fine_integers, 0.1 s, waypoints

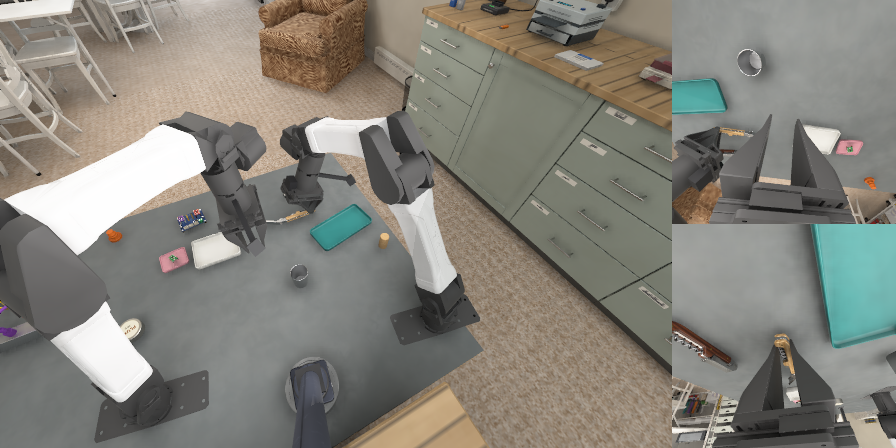R 445 -98 23, -5 33 -94, -98 -17 0, 15. L 269 54 146, 2 -6 -100, -9 99 -6, 31. Camera -88 -21 638, 59 -17 -79, -28 -96 0
44479,-9759,2323,-22186,18587,3795,1546,26890,5437,14647,-1426,31186,-899,3075

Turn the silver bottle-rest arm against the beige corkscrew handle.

43881,-10350,4970,-21899,18691,3606,571,28050,3019,12973,-3275,30639,-3004,0
